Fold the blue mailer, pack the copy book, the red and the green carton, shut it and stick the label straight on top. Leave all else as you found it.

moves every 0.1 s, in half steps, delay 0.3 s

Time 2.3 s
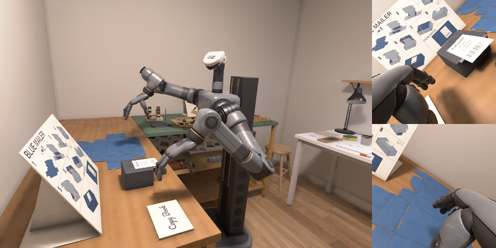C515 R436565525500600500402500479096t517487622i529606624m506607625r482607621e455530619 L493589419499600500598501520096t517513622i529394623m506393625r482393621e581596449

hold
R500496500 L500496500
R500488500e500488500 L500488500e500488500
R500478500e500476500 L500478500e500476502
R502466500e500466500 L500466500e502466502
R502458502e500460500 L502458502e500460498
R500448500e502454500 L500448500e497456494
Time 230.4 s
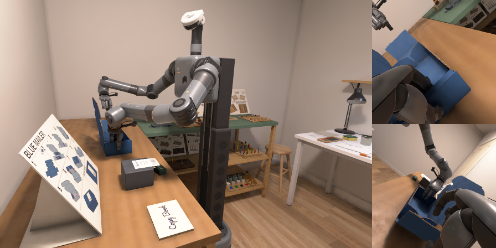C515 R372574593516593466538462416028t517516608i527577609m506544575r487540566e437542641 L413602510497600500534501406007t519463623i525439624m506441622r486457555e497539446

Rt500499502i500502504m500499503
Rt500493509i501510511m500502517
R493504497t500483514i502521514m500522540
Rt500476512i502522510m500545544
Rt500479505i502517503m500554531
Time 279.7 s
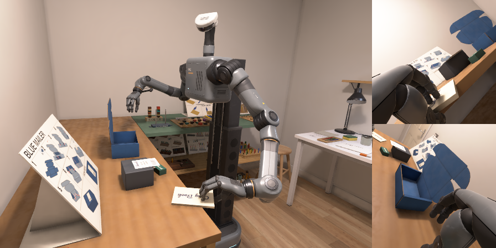C515 R413570599496598482469482407050t517514623i527580625m506580624r487540567e498547666 L522612418429571505570571495026t517474624i525432625m506431625r486434621e594553482

Lr500501499
Li500503500m500502500r500502499
Lt501493498m500503499r500503499
Lt501492498i500504499m500504499r500502499
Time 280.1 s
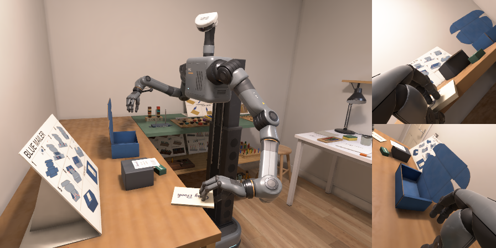C515 R413570599496598482469482407050t517514623i527580625m506580624r487540567e498547666 L522612418429571505570571495022t517472623i525433624m506432624r486436621e594553482

Lt501491498i500505499
hold
Lt501490498i500506499m500505499
hold
Lt501488497i499507498
hold
Lt501487496i499508497m500507498
hold
L500500498t502485496i499509498r500503499
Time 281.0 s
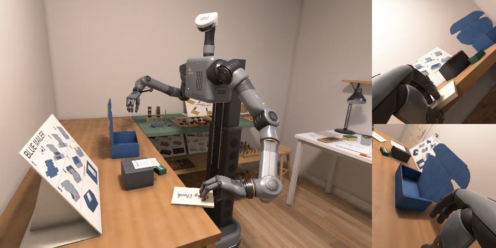C515 R413570599496598482469482407050t517514623i527580625m506580624r487540567e498547666 L522612418429570505570572495020t517469623i525434625m506431625r486436621e593553482

L498488500501500494500
L498476500501500492500t502485495i499510497m500508497
L498466500499500492500t502485495i499512496m500509497
L498458500499500490500t501485495i499512496m500509497r500503499
L500442500500500486500
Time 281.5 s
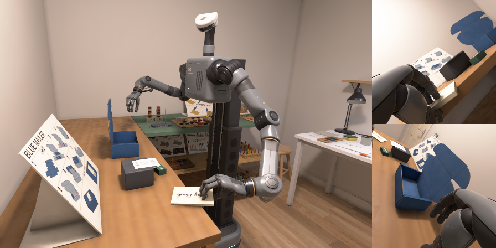C515 R413570599496598482469482407050t517514623i527580625m506580624r487540567e498547666 L522610418430571505571571495016t518466622i525434624m506432624r486436620e594553482

L498424500499500482500t501487496i499511497m500507498r500503499
L498410500499500478500t501486495i499512496m500506498
L496406501499500476500t502485494i499512496m500505498r500503500
L494406501499500478500t502484494i499512496m500505498e540424486
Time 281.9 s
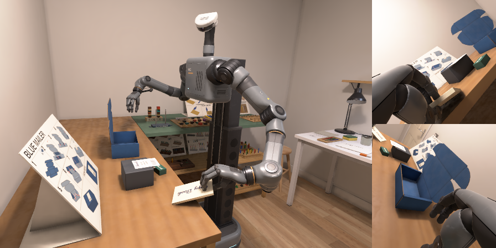C515 R413570599496598482469482407050t517514623i527580625m506580624r487540567e498547666 L522599418436576505576565494007t517461621i525438623m506437623r486439620e601547484

L494412501499500480500m500505498r500503499e530430485
L496444503498500488500i499513495m500506498r500505499
L498480502i499514495
Lt502485494m500506498r500504499
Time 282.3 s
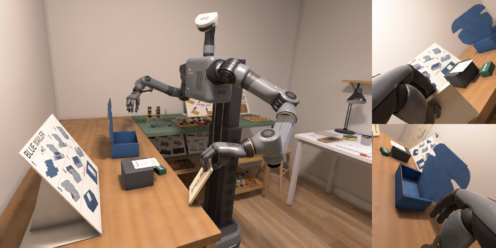C515 R413570599496598482469482407050t517514623i527580625m506580624r487540567e498547666 L522580418450586504586550494003t517459621i525440623m506439622r486440620e612531481

L502500498i499515495m500506498r500504499
hold
hold
L471480537500524498500
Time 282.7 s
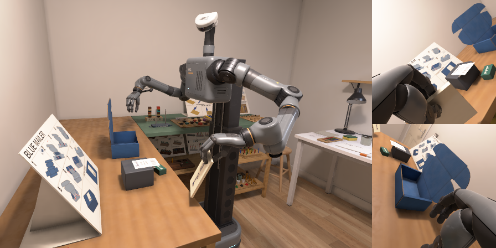C515 R413570599496598482469482407050t517514623i527580625m506580624r487540567e498547666 L522575418453588503588547494002t517459621i525440624m506440623r486442620e614526480

L440462573500546498500
L426458590498554498500
L426464590498554498500
L425468592500550498500
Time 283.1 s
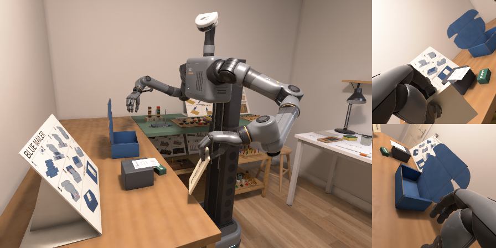C515 R413570599496598482469482407050t517514623i527580625m506580624r487540567e498547666 L518573423454588508587547483002t518460621i525440624m506441623r486442620e614525479

L422472590500548498500t502483494i499515494m500506498r500504498
L422478588500544498500
L418480589500542498500e434500439
L414484589500538500500
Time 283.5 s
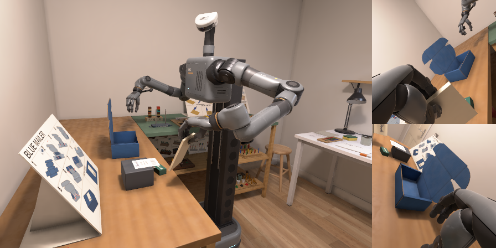C515 R413570599496598482469482407050t517514623i527580625m506580624r487540567e498547666 L502565443462589524575545451002t518460621i525441624m506441623r486442620e608520467

L414486587500534500500
L413490585500530500500
L411492584500528500500e399532458
L409494584500524500500e390544470
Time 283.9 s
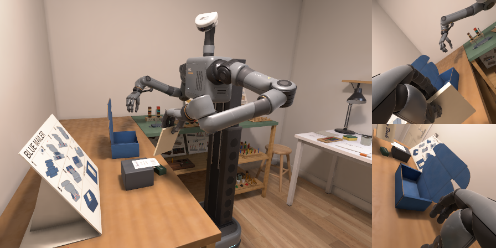C515 R413570599496598482469482407050t517514623i527580625m506580624r487540567e498546666 L485562463472590533558544431002t518460622i525441624m506441623r486443620e594519454

L409496584500522500500e386546480
L407498582500520502500e383546491
L405498583500516502500t501482493m500506497r500502499e379542502
L407498582500514502500
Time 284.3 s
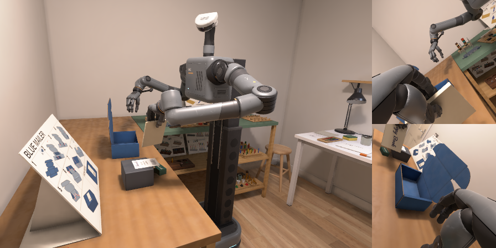C515 R413570599496598482469482407050t517514623i527580625m506580624r487540567e498547666 L467561481481591538543542420002t518460622i525441624m506441623r487443619e572524445

L407500584500512502500
L405502585500510500500
L405500583500508500500
L407500584500506502500
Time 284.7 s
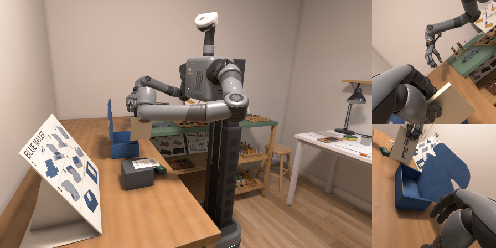C515 R413570599496598482469482407050t517514623i527580625m506580624r487540567e498546666 L447561498485591540532542415002t517460622i525441624m506441623r486443620e547532444

L411502584
L427502569500500502500
L449500550
L474500526
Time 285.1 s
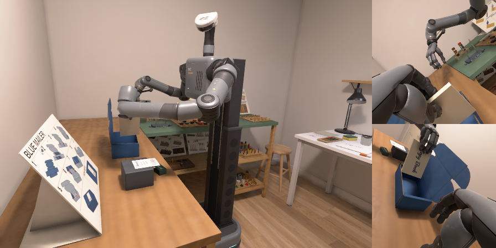C515 R412570599496598482469482407050t517514623i527580625m506580624r487540567e498546666 L428561516488591540526542413002t517460622i525441624m506441623r486443620e522535451

L491498509
hold
hold
L496524525506500501500
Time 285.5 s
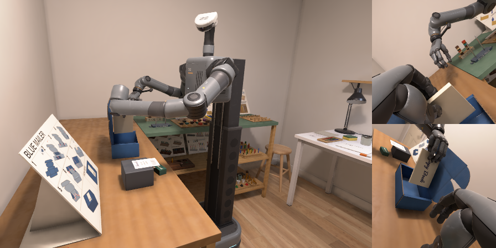C515 R412570599496598482469482407050t517514623i527580625m506580624r487540567e498546666 L418562525488591540526542413002t517460622i525441624m506441623r486443620e510535458

L493550548510500503500
L494566539511500504500t502483493i499516493r500502500
L498564514511500504500
L502560500510500503500
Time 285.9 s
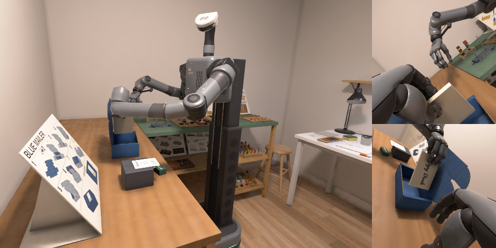C515 R413570599496598482469482407050t517514623i527580625m506580624r487540567e498546666 L418565528488590543526544414002t517460622i525441624m506441623r486443620e509536460

L503554495508500503500r500503499
L501544494507500503500
L501532494507500503500
L502516498
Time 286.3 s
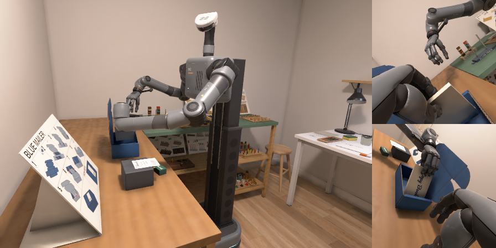C515 R413570599496598482469482407050t517514623i527580625m506580624r487540567e498546666 L417578532486586550525552418002t517460622i525441624m506441623r486442620e510544466

hold
hold
hold
L498502502t501491497i500508497m500503498r500502499
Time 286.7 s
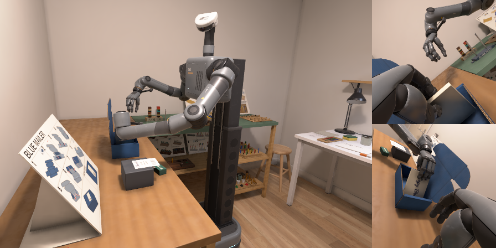C515 R413570599496598482469482407050t517514623i527580625m506580624r487540567e498546666 L417584531484584553524555420002t517460622i525441624m506441623r486443620e511548469

L495506505t499500500i500501500m500501500r500501500
L494508503500500498500t500501500i500499500m500499500r500499500
L497508496498500498500t500501500i500498500m500498500r500498500
L501512490492500497500t500501500i500498500m500497500r500497500
L505522481485500496500t500502500i500497500m500497500r500496500
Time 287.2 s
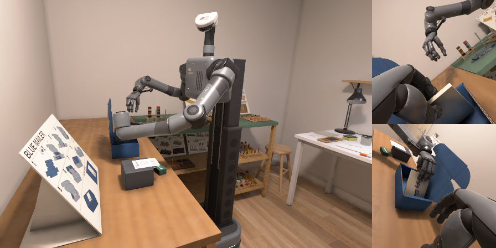C515 R413570599496598482469482407050t517514623i527580625m506580624r487540567e498546666 L417585532484584553524555420005t517462623i525440624m506441624r486443620e511548470

L507530479481500495500t500512500i501491500m500491500r499490500
L505536481479500493500t500518501i501486501m500486501r499490500e497494494
L504538483479500493500t500525500i502482501m500485501r499487501e495494497
L504538487481500495500t500524499i501486500m500486501r499485501e493492497
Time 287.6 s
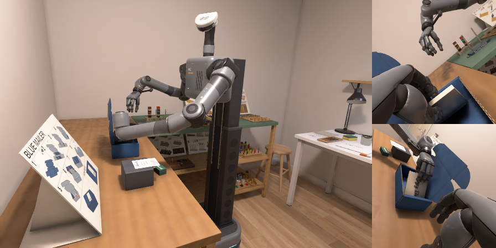C515 R413570599496598482469482407050t517514623i527580625m506580624r487540567e498546666 L417589529487588546525548416010t517464623i525437624m506438624r486439620e510547469

L504536487483500496500t500518498r499488501
L504534489485500496500t500511499r499492500
L503532492487500496500
L501530494489500496500t499500500
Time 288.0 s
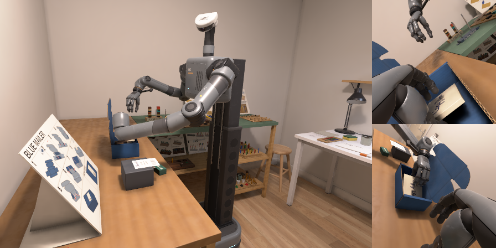C515 R412570599496598482469482407050t517514623i527580625m506580624r487540567e498547666 L418597525491594533527534410056t517492623i527419625m506420625r485422621e509545468

L503524493490500497500t500494501
L504520489490500497500t500492501
L504512485488500498500t500493501
L506506483487500496500
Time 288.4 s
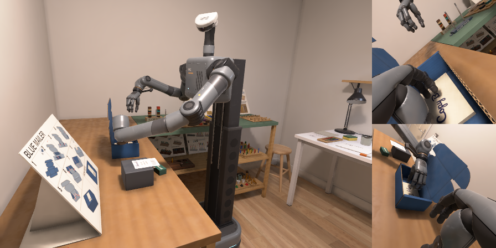C515 R413570599496598482469482407050t517514623i527580625m506580624r487540567e498547666 L419604523494597524528525407064t517498622i527417625m506417625r484417621e507544469

L503502490492500497500t500498500
L501500496
Lt500499500
hold
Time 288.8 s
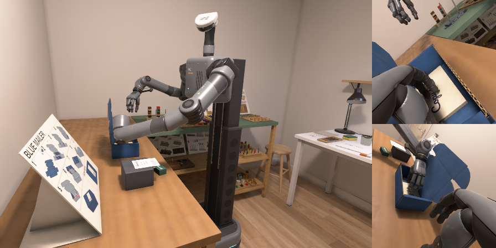C515 R413570599496598482469482407050t517514623i527580625m506580624r487540567e498547666 L420607519496599515528516405057t517491623i527417624m506417625r484417621e507543467

L500496502
L497476510496500499500
L495454519490498497500
L498432516490496497500
